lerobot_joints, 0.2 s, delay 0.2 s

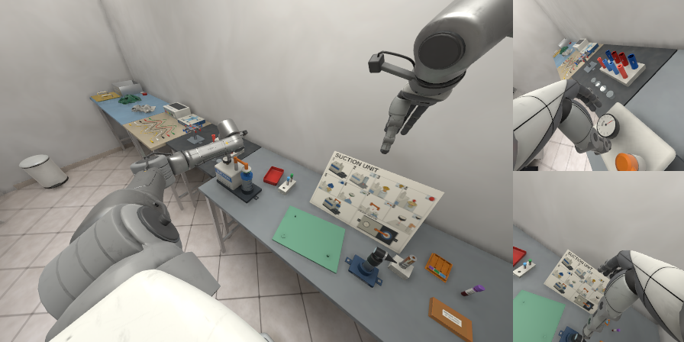R joints 103 34 -61 85 -110 96 -110, 618 56 530, 0 0 -100, 100 0 0, 104, tips 9 -10 133, 25 112 135, 7 113 135, -11 113 131. L joints 24 65 -24 83 32 -85 87, 603 694 191, 0 0 -100, -26 -97 0, 66, tips 12 -10 134, 25 -92 136, 7 -92 135, -11 -43 71. Torso joints 884. Base. Camera 121 59 741, 58 49 -65, 65 -76 0
{"right_j1.pos": 103.3, "right_j2.pos": 34.4, "right_j3.pos": -60.9, "right_j4.pos": 85.1, "right_j5.pos": -109.6, "right_j6.pos": 95.6, "right_j7.pos": -110.5, "right_grip.pos": 100, "right_thumb_x.pos": 8.8, "right_thumb_y.pos": -10.0, "right_thumb_z.pos": 133.1, "right_index_x.pos": 24.9, "right_index_y.pos": 112.2, "right_index_z.pos": 134.9, "right_middle_x.pos": 6.5, "right_middle_y.pos": 112.7, "right_middle_z.pos": 135.3, "right_ring_x.pos": -11.4, "right_ring_y.pos": 113.1, "right_ring_z.pos": 131.4, "left_j1.pos": 24.3, "left_j2.pos": 64.9, "left_j3.pos": -24.3, "left_j4.pos": 82.5, "left_j5.pos": 31.6, "left_j6.pos": -85.4, "left_j7.pos": 87.4, "left_grip.pos": 64, "left_thumb_x.pos": 11.9, "left_thumb_y.pos": -10.0, "left_thumb_z.pos": 134.1, "left_index_x.pos": 25.2, "left_index_y.pos": -92.3, "left_index_z.pos": 135.7, "left_middle_x.pos": 6.9, "left_middle_y.pos": -91.8, "left_middle_z.pos": 135.5, "left_ring_x.pos": -11.1, "left_ring_y.pos": -43.4, "left_ring_z.pos": 70.9, "t1.pos": 883.8, "forward.pos": 0.0, "left.pos": 0.0, "turn_left.pos": 0.0}

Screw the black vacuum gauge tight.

{"right_j1.pos": 103.3, "right_j2.pos": 34.4, "right_j3.pos": -60.9, "right_j4.pos": 85.0, "right_j5.pos": -109.6, "right_j6.pos": 95.6, "right_j7.pos": -110.5, "right_grip.pos": 100, "right_thumb_x.pos": 8.8, "right_thumb_y.pos": -9.9, "right_thumb_z.pos": 133.1, "right_index_x.pos": 24.9, "right_index_y.pos": 112.2, "right_index_z.pos": 134.9, "right_middle_x.pos": 6.5, "right_middle_y.pos": 112.7, "right_middle_z.pos": 135.4, "right_ring_x.pos": -11.4, "right_ring_y.pos": 113.1, "right_ring_z.pos": 131.4, "left_j1.pos": 23.7, "left_j2.pos": 63.6, "left_j3.pos": -25.0, "left_j4.pos": 81.1, "left_j5.pos": 30.4, "left_j6.pos": -83.7, "left_j7.pos": 87.8, "left_grip.pos": 54, "left_thumb_x.pos": 12.9, "left_thumb_y.pos": -15.0, "left_thumb_z.pos": 134.1, "left_index_x.pos": 25.2, "left_index_y.pos": -88.3, "left_index_z.pos": 135.7, "left_middle_x.pos": 6.9, "left_middle_y.pos": -86.8, "left_middle_z.pos": 135.5, "left_ring_x.pos": -11.1, "left_ring_y.pos": -43.4, "left_ring_z.pos": 71.0, "t1.pos": 883.8, "forward.pos": 0.0, "left.pos": 0.0, "turn_left.pos": 0.0}
